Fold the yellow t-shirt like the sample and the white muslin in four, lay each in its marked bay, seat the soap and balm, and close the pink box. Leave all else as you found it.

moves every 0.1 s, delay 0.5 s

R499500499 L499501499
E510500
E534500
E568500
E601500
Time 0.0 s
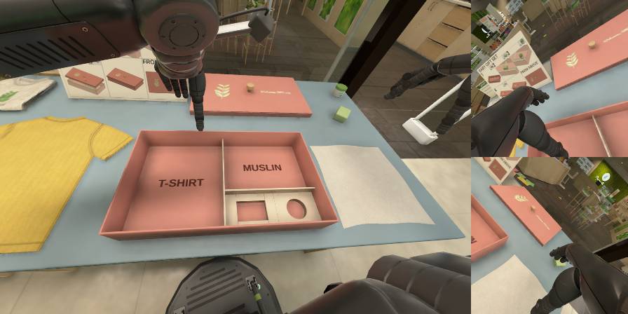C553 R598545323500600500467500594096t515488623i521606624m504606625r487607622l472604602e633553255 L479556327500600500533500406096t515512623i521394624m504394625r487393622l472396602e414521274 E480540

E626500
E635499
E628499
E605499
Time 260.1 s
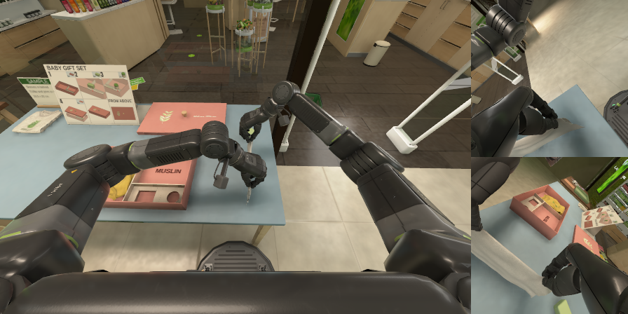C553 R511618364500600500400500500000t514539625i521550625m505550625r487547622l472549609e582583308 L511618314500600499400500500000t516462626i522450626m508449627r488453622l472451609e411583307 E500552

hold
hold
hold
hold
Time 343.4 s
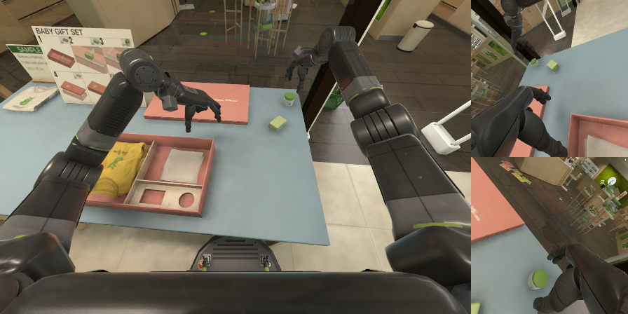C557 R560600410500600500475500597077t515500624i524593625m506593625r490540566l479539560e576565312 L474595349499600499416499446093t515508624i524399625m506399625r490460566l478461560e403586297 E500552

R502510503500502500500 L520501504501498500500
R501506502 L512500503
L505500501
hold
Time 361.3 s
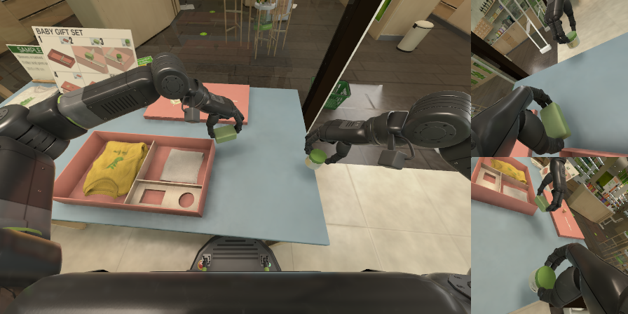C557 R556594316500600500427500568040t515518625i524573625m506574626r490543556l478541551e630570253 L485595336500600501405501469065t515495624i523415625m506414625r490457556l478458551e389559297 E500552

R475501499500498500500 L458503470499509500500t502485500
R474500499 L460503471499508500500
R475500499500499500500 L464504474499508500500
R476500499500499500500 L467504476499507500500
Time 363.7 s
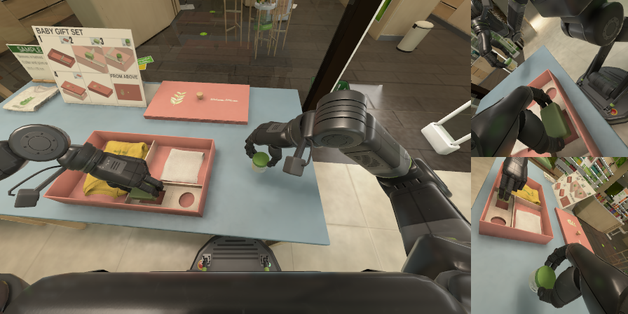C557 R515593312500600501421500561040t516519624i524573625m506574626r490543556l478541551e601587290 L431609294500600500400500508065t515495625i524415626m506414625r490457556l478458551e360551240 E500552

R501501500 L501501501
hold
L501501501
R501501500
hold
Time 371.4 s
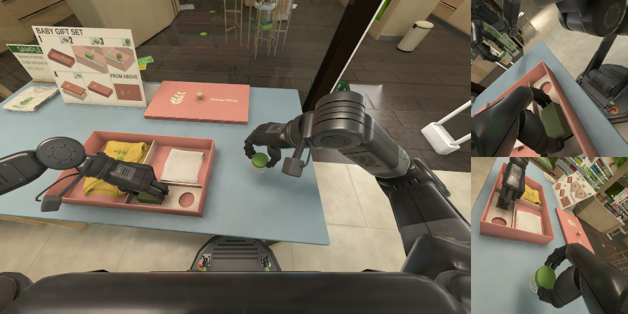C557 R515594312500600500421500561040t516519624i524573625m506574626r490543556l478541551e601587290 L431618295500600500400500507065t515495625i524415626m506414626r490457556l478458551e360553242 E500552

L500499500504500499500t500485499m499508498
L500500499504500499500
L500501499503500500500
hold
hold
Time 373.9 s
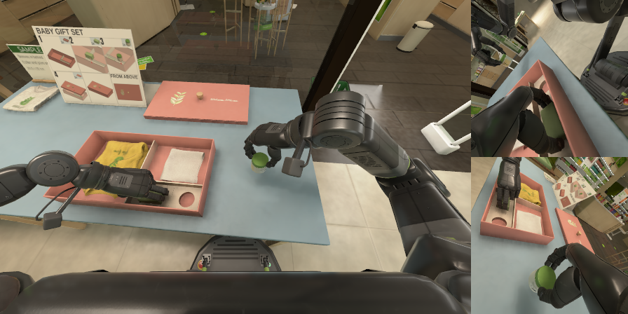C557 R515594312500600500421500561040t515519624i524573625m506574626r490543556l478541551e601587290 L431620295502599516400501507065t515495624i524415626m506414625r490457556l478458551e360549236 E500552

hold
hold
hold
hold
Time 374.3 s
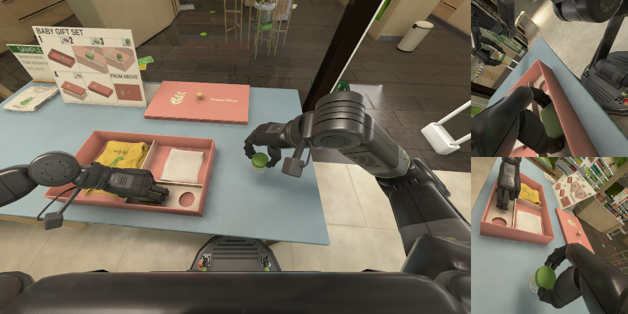C557 R515594312500600501421500561040t515519624i524573625m506574626r490543556l478541551e601587290 L431620295502599516400501507065t515495624i524415626m506414625r490457556l478458551e360549236 E500552

L500500501500500500500t500488500i499506500m500505500
Lt500496500i500502500m500502500
Lt500501500i500499500m500499500
Lt500501500i500499500
L501500500t500502500i500498500m500498500
Lt500502500i500498500m500498500
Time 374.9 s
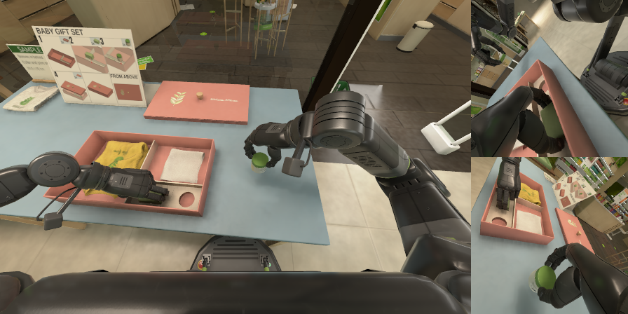C557 R515594312500600500421500561040t515519624i524573625m506574626r490543556l478541551e601587290 L431620295502599516400501507065t515495624i524415626m506414625r490457556l478458551e360549236 E500552

Lt500505500i500494500m500493500r500501501l500501501
L500500499m500494500r500501502l500500503
Lt500501500r500502506l500501504
Lr500501504l501502506
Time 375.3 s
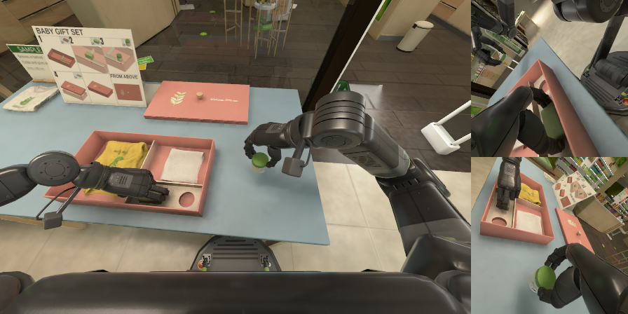C557 R515594312500600500421500561040t515519624i524573625m506574626r490543556l478541551e601587290 L431620295502599516400501507069t515497624i524413626m506413626r490457556l478458551e360549236 E500552

Li500499500r500501506l501502503
Lr500501505l500500502
Lr500501503l500500502
L500498500499500500500r500500502
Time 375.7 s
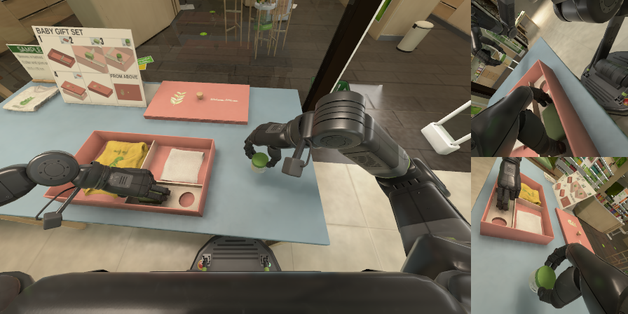C557 R515594312500600500421500561040t515519624i524573625m506574626r490543556l478541551e601587290 L431620295502599516400501506080t515502624i524407626m506406626r490458557l478458553e360549236 E500552

L500494500498500501500
L501489500497500501500
L501486501496501501500l501501501
L500483502496500500500
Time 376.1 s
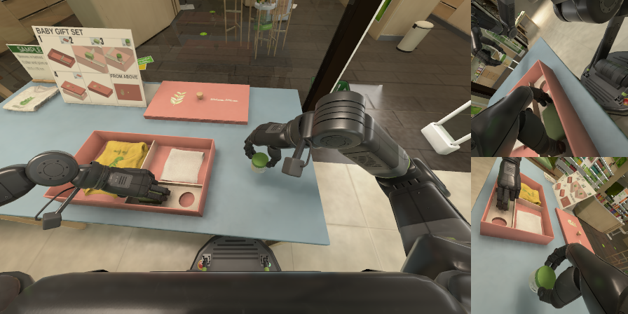C557 R515594312500600500421500561040t515519624i524573625m506574626r490543556l478541551e601587290 L431620295502599516400501507079t515501624i524406626m506406626r490460565l478460558e360549235 E500552

L499482503495499500500
Rt499514498m500492498 L499481503495499501500
L499480504495499501500
L499481505496498500500
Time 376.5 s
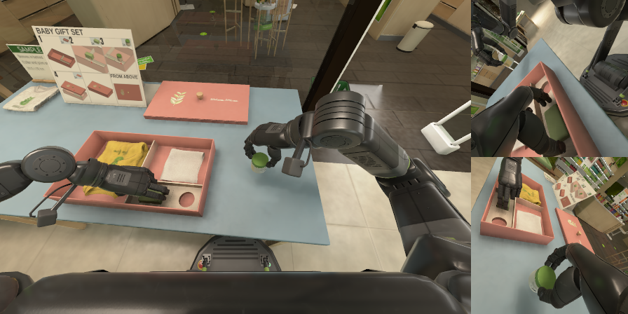C557 R515594312500600500421500561040t515519624i524573625m506574626r490543556l478541551e601587290 L431616295501599512400500507079t515500624i524406626m506406626r490460566l478460559e360549236 E500552

L499482507497497500500
L499483508497497500500
Rt502515497 L499484508497497500500
L499486508498497500500
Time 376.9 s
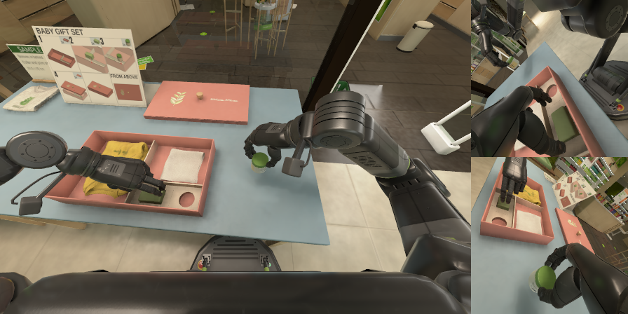C557 R515594312500600500421500561040t515518624i523573625m506574626r490543556l478541551e601587290 L430609296500600506400500506079t515500624i524406626m506406626r490460566l479461560e360549237 E500552

L499488508498497500500
L499492506499497500500
hold
hold
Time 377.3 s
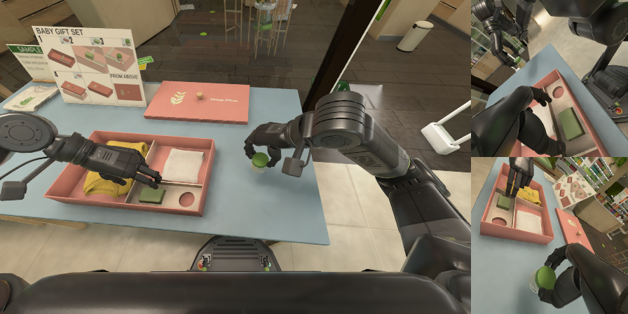C557 R515594312500600500421500561040t514518624i523573625m506574626r490543556l478541551e601587290 L430601298500600502400500502079t515500624i524406626m506406626r490460566l479461560e360550239 E500552

hold
R498500500 L497499504t500495500i500504500m500504500
R496500500500499500500 L493497508500498501500
R494500499 L491495511t500495500i500504500m500505500
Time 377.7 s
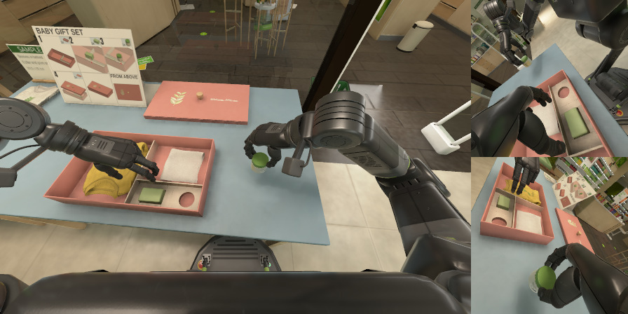C557 R515594312500600500421500561040t515518624i523573625m506574626r490543556l478541551e601587290 L429597301500600500400500498079t515500624i524406626m506406626r490460566l479461560e360551242 E500552

R493500499500499500500 L490494512500497500500t500495500i500504500m500505500
R491499498500498500500 L490493513500497500500i500504500
R490500498 L489494513500497500500t500496500i499501500
R488500497500498500500 L489494514500497500500t500487500i499505500m500506499r500500498l500500498
R487500496500498500500 L489494514500497500500t500498500i500501500m500502500r501500500l500500499
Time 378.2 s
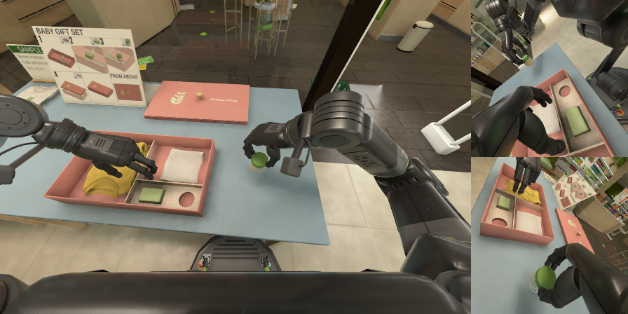C557 R514593312500600500421500561040t515518624i523573625m506574626r490543556l478541551e599588291 L427596303500600500400500497072t515496624i524410626m506410626r490460566l479461560e360551242 E500552

R485500496500497500500 L489494515500497501500t500503500m500499500r500500501l500500501
R484500496500497500500 L488495515500497501500r500500501l500500501
R483500495500497500500 L489496515500497501500
R481500494500496501500 L489496515501497500500
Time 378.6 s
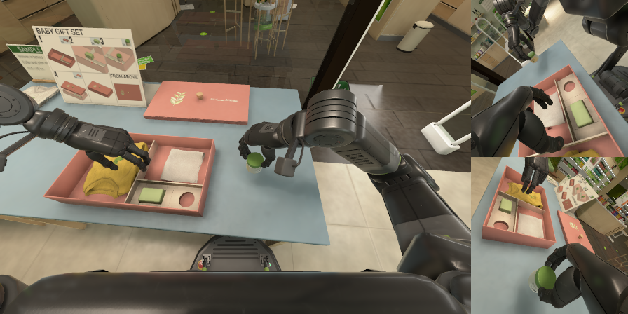C557 R510593311500600500419500559040t515518624i523573625m506574626r490543556l478541551e595588294 L423593308500600500400500493062t515491624i524413626m506414626r490460566l479461560e360552244 E500552

R479501493500496501500 L490497516
R476501493500495500500 L490497516500498500500
R471501491500495500500 L491498517
R467501489499494500500 L490499518500498500500
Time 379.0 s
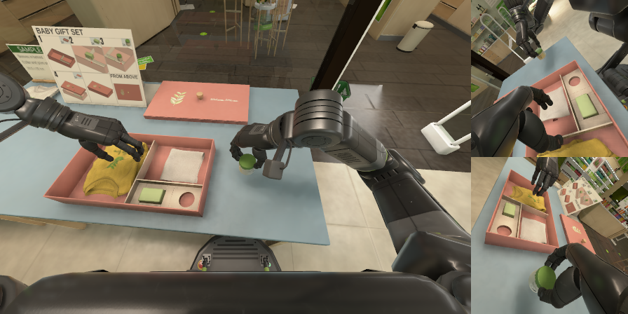C557 R505593310500600500417500557040t515518624i523573625m506574626r490543556l478541551e591588297 L419591313500600499401500489061t515491625i524415626m506415625r490460566l478461560e361552246 E500552

R463502486499493501500 L490499518
R461502485499493501500e465492513 L491499518
R460503483500493501500e468486514 L492499517500499501500
R463503485500493500500 L493500515
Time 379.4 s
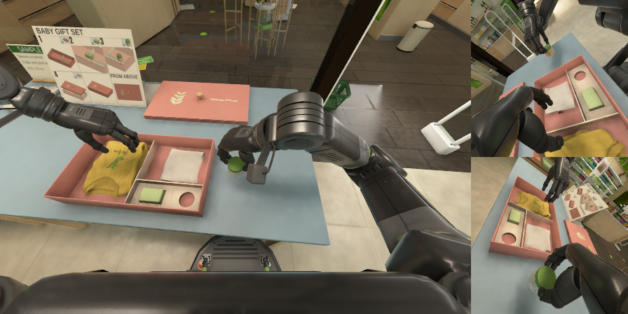C557 R495593307500600500414500551040t515518624i523573625m506574626r490543556l478541551e580588302 L414589320500600500401500486062t515491625i524415626m506414625r490460566l478461560e362554251 E500552

R468503486500493500500 L495500512e502498507
R472503488499494501500 L496500509e502497507
R479503491500496501500 L498499506501499500500e501500503
R485505493500497501500 L500500504e501501503
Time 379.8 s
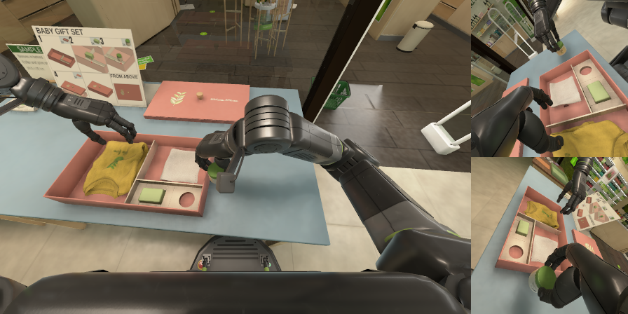C557 R480593302500600499410501543040t515518624i523573625m506574626r490543556l478541551e566585308 L410588327500600500401500484062t515491625i524415626m506414625r490460566l478461560e363556257 E500552

R488507494500497501500 L500501502
R490510495500497501500 L500501502
R491512496500497500500
R492513497500498500500 L501500501
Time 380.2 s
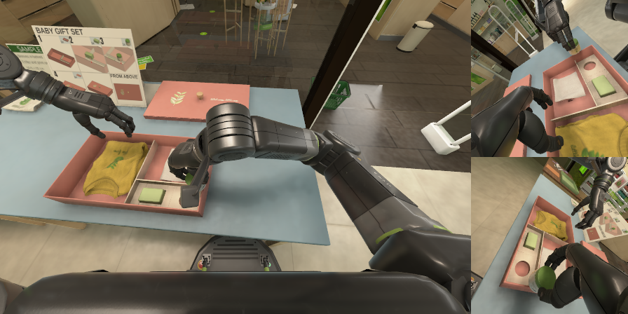C557 R469594297500600499407501536040t515518624i523573625m506574626r490543556l478541551e558584309 L408588332500600500401500483062t515491625i524415626m506414625r490460566l478461560e364555259 E500552

R493514497500498500500
R494515497 L501500501
R496516497500499500500
R497516498500499501500
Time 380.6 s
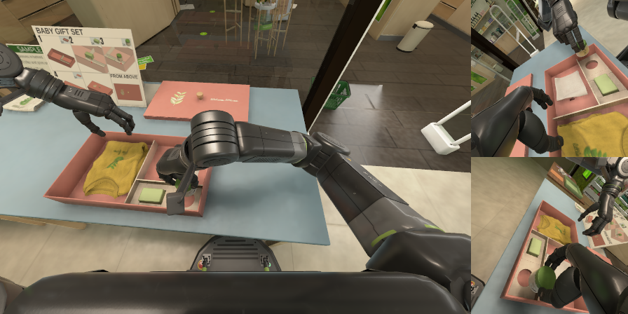C557 R462597295500600498405500531040t515518624i523573625m506574626r490543556l478541551e552586308 L407588333500600500402500483062t515491625i524415626m506414625r490460566l478461560e364556260 E500552

R498515499
R499515499500499500500t502515497m500492497
R499514499
R500512499 L500501500
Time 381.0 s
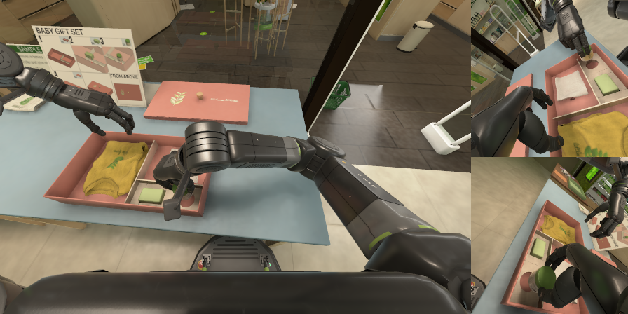C557 R459603294500600498404501529040t515518624i523573625m506574626r490543556l478541551e551589307 L407588333500600500402500483062t515491625i524415626m506414625r490460566l478461560e364556260 E500552

R501508499
hold
R501501500
hold
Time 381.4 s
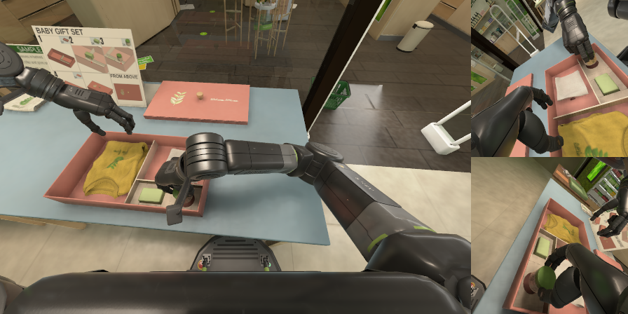C557 R458608293500600498404500528040t515518624i523573625m506573625r490543556l478541551e552592305 L407588334500600500402500483062t515491625i524415626m506414625r490460566l478461560e364556260 E500552

hold
R501501499
R501502498
R502503498
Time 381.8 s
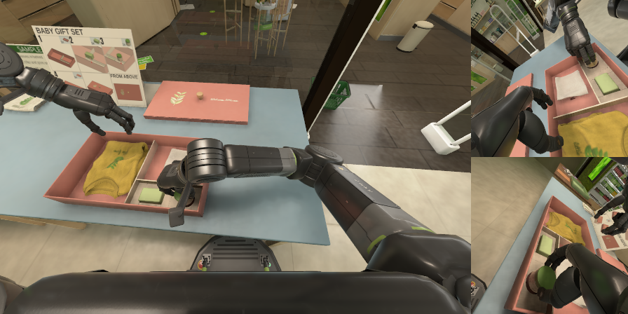C557 R458611293500600498404500528040t516518624i523573625m506573625r490543556l478541551e553593305 L407588334500600500402500483062t515491625i524415626m506414625r490460566l478461560e364556261 E500552

R502504498
hold
R501503499
hold
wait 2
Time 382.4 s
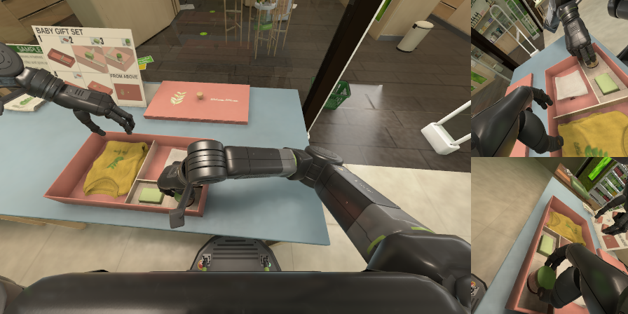C557 R458612293500600498404500528040t516518624i523573625m506573625r490543556l478541551e553593304 L407588334500600500402500483062t515491625i524415626m506414625r490460566l478461560e364556261 E500552

R501501500
hold
R501503500
hold
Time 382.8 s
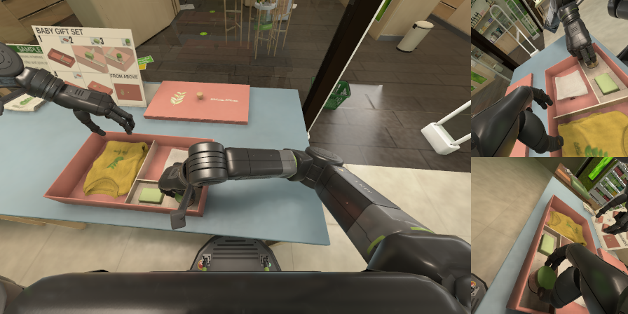C557 R458613293500600498404500528040t516518624i523573625m506573625r490543556l478541551e553594304 L407588334500600500402500483062t515491625i524415626m506414625r490460566l478461560e364556261 E500552

R501504499t500515497m500493498
R500503499
R501504500
R501503500
R501504500
R500504499
R500504500
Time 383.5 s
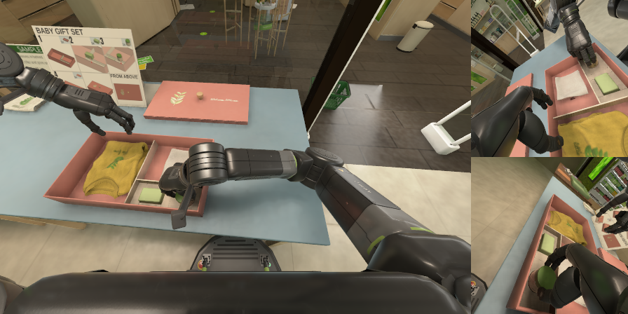C557 R458613293500600498404500528040t516518624i523573625m506573625r490543556l478541551e553594304 L407588334500600500402500483062t515491625i524415626m506414625r490460566l478461560e364556261 E500552

R501503500
R501503500
R501504499
hold
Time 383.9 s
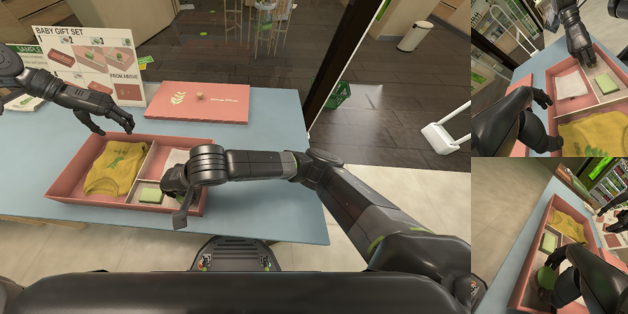C557 R458615293500600498404500527040t515518624i523573625m506573625r490543556l478541551e554595303 L407588334500600500402500483062t515491625i524415626m506414625r490460566l478461560e364556261 E500552

R501501500
R501500500
hold
hold
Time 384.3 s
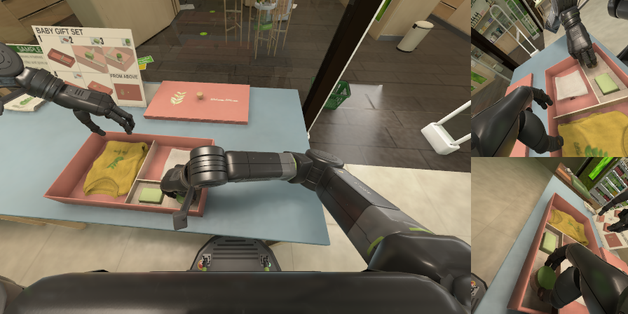C557 R458616293500600498404500527040t515518624i523573625m506573625r490543556l478541551e554595303 L407588334500600500402500483062t515491625i524415626m506414625r490460566l478461560e364556261 E500552

hold
hold
Rt500514498i500494499m500494499
R501501499t500506499i500497499m500497499
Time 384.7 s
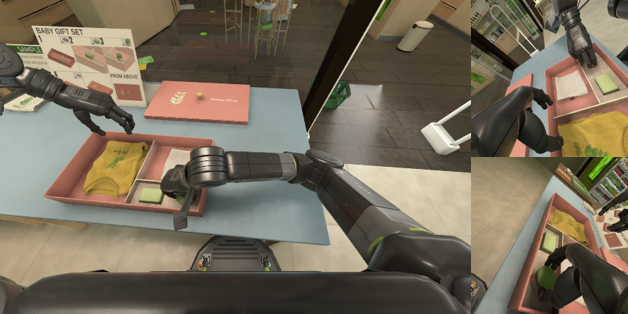C557 R458616293500600498404500528040t515518624i523573625m506573625r490543556l478541551e554595303 L407588334500600500402500483062t515491625i524415626m506414625r490460566l478461560e364556261 E500552

Rt500499500i499500500m500500499
Ri499501500m500501500
Rt500499500i500502500m500502500
R501501500t500498500i500503500m500502500
Rt500496500i500504500m500504500
Rt500494500i500507500m500507500r500498504l500500503
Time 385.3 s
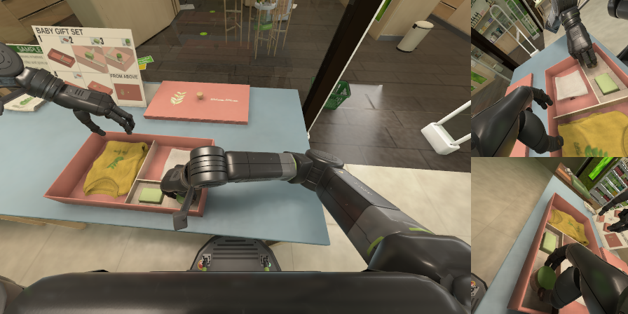C557 R458616293500600498404500528040t515518624i524573625m506573625r490543556l478541551e554595303 L407588334500600500402500483062t515491625i524415626m506414625r490460566l478461560e364556261 E500552

Rt500497500r500499504l500499503
Rr500498507l501498506
Rl500499503
Rr500500503l500500503
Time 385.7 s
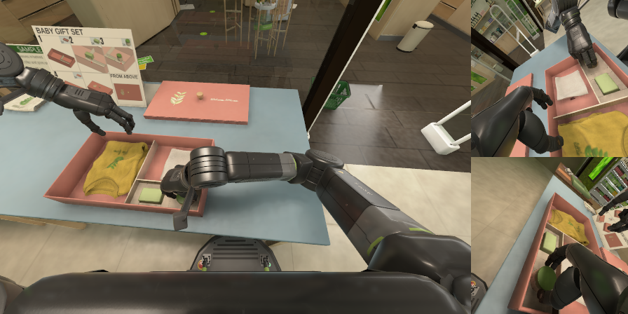C557 R458616293500600498404500528047t515514624i523577625m506577625r490543556l478541551e554595303 L407588334500600500402500483062t515491625i524415626m506414625r490460566l478461560e364556261 E500552

Rr500500502l500500502
Rr500500502
hold
Rr500500502l501500501
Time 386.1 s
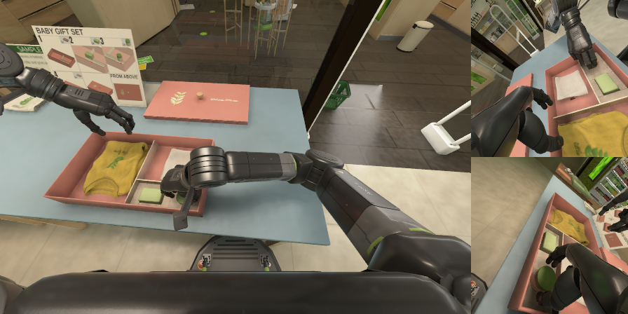C557 R458616293500600498404500528056t515511624i523582625m506582625r490541562l478540556e554595303 L407588334500600500402500483062t515491625i524415626m506414625r490460566l478461560e364556261 E500552

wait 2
R501498499l500499501 L501500500t500499500m500501500
R501495499 Li500501500
R501493500 L502499501500499500500
R501492500 L502499502
R501492500 L503499504500498500500
R500491499 L503500505500498500500
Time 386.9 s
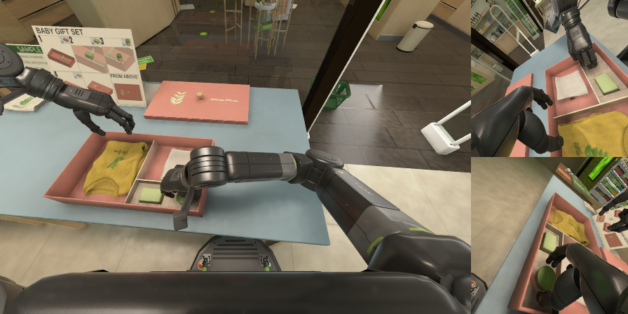C557 R458616293500600498404500528056t515511624i523582625m506582625r490541566l479540559e554595303 L407588334500600500402500483062t515491625i524415626m506414625r490460566l478461560e364556261 E500552

R501491500 L504500506500497500500
R501490500 L504500506500497500500
R501490500 L505500507500497500500
R501489499 L506501509500496500500
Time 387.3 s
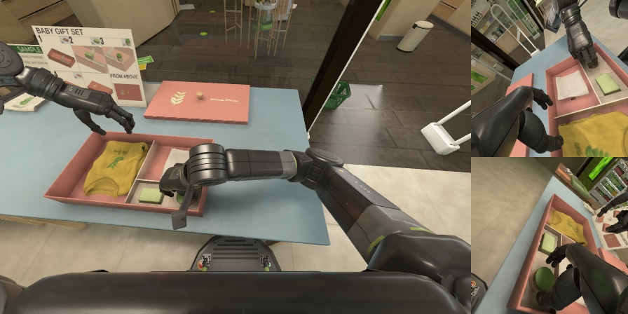C557 R458613293500600498404500528056t515511624i523582625m506582625r490540566l478539560e553594304 L407588334500600500402500482060t515491625i524415626m506415625r490460566l478461560e365556261 E500552

R501488500 L508501513500494500500
R502487500 L510501518500492500500
R503485500 L514501523500490500500
R504485500501501500500 L518502528500487501500
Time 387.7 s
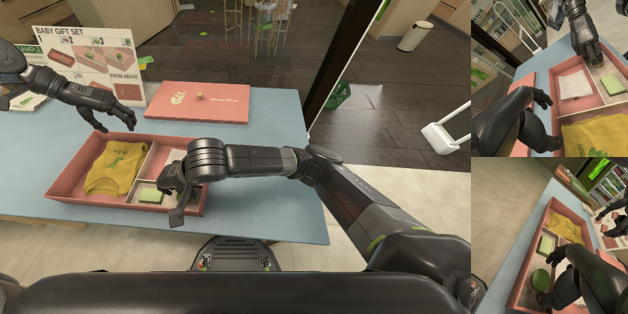C557 R458609293500600498404500528056t515511624i523582625m506582625r490540566l478539560e552592305 L409588337500600500402500478060t515491625i524415626m506415625r490460566l478461560e365556263 E500552

R504485501 L521502533501485501500
R505486501501501500500 L523503536501484500500
R506487501500502500500 L523503537501484500500
R507488502 L524503537500484500500e517499526
